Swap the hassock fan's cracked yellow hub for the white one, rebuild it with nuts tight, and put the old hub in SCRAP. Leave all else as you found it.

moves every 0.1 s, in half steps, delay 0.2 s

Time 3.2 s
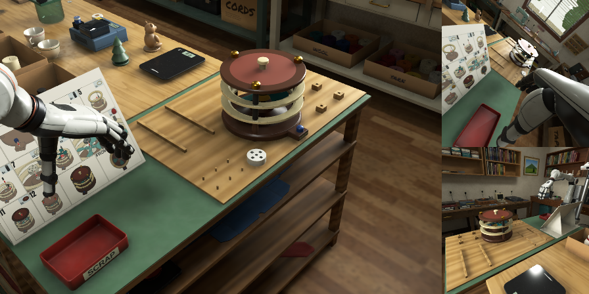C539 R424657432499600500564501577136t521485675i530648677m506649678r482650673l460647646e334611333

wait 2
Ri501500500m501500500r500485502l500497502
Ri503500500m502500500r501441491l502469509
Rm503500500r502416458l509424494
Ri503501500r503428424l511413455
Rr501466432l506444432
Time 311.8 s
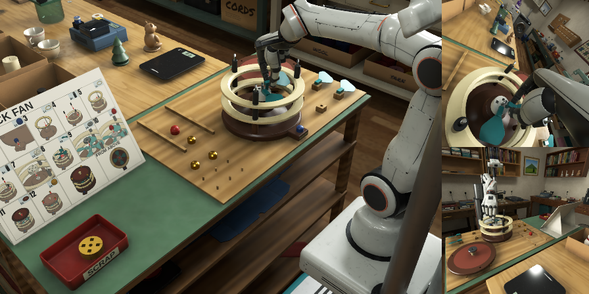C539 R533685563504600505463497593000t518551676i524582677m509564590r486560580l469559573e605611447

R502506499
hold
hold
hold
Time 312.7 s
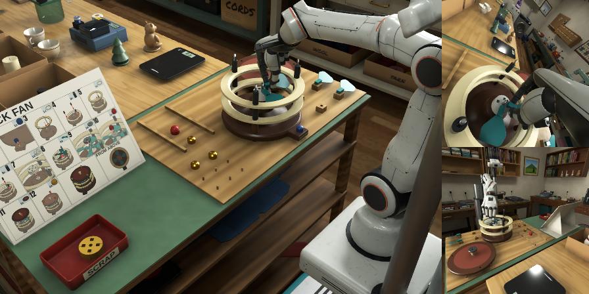C539 R533688564504600505463497593000t518551676i524582677m509564590r486560580l469559573e605611447

R502508501
R502506501
R500500500
hold
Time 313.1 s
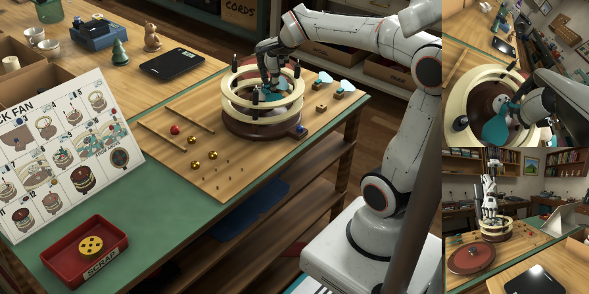C539 R533689564504600505463496593000t518551676i524581677m509564590r486560580l469559573e605611447

hold
hold
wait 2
R502500499500502500500
R501500496500512500500
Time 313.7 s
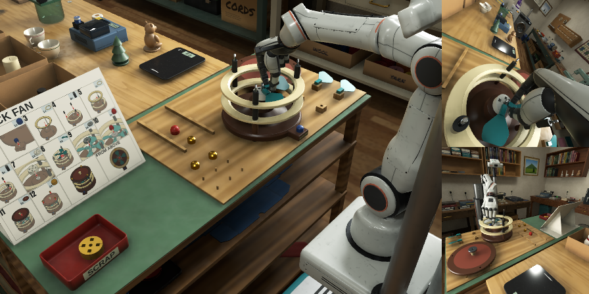C539 R533689564504600505463497593000t518551676i524582677m509564590r486560580l469559573e605611447

R502500492500526500500
R503500490500540500500
R503500488500552500500
R501500488500556500500
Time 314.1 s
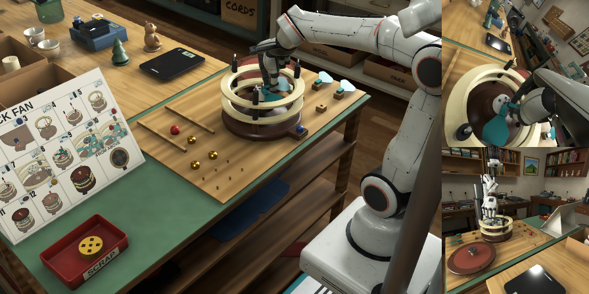C539 R533689562504600505481496598000t518551676i524582677m509564590r486560580l469559573e605611448

R501500490500556500500
R499500489499556498500
R497500489497556497500
R495500488499556498500
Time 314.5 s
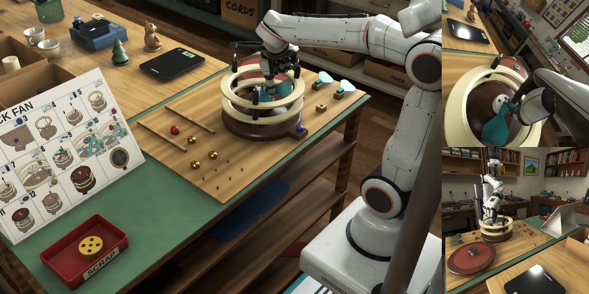C539 R533689560505600503523496597000t518551676i524582677m509564590r486560580l469559573e601610453

R495500488499556498500
R495502490496556499500
R494502492496556499500
R492500491498556499500
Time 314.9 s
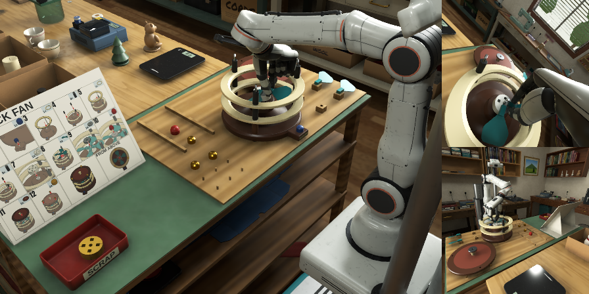C539 R532689557505600501562496578000t518551676i524582677m509564590r486560580l469559573e591611462

R492500491498554499500
R494502492496546499500
R495502494496536499500
R497500497498522499500
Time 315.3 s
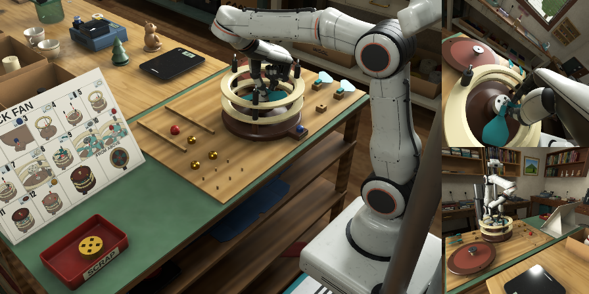C539 R531689555505600498588497548000t518551676i524582677m509564590r486560580l469559573e580613471

R499500498498512499500
R501500498498506499500
hold
hold
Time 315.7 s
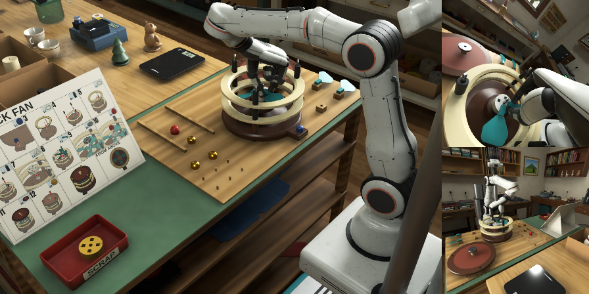C539 R530689555505600497593496537000t518551676i524582677m509564590r486560580l469559573e577615474

hold
hold
Rt501503499i500497499
Rt501500500i500499500
Rt500499500i500501500
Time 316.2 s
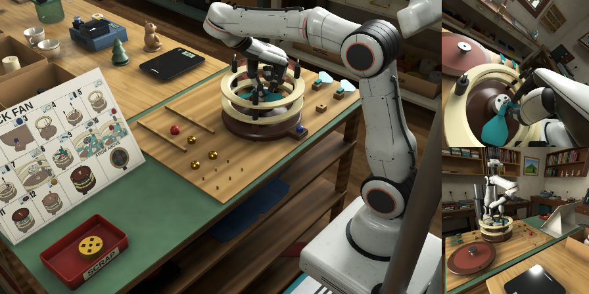C539 R530689555505600496593496537000t518551676i524582677m509564590r486560580l469559573e577615474

Rt500498500i500502500
Rt500498500i500503500
Rt500497500i500503500
Rt501496500i499503500m500500503r500499502l500499502
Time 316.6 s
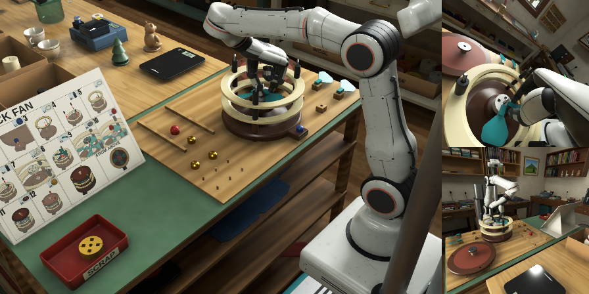C539 R530689555505600496593496537004t518549676i524584677m509564590r486560580l469559573e577615474

Rt502496500
Ri498502500m500498510r500497509l501498507
Rt502499500m500500507r500500506l501499505
Rm500501506r500499505
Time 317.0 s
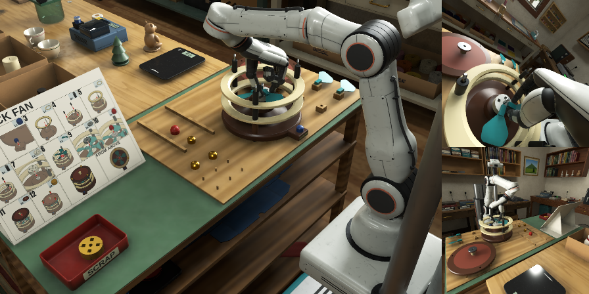C539 R530689555505600496593496537009t520544677i523587678m509563594r486559584l469557576e577615474

R502496499i500501500m499501505r500500503l500500502
R502482499m499500503r500500503l500500502
R502458501m500500503r500500503l500500502
R515436506500488500500m500500503r500500503l501500502
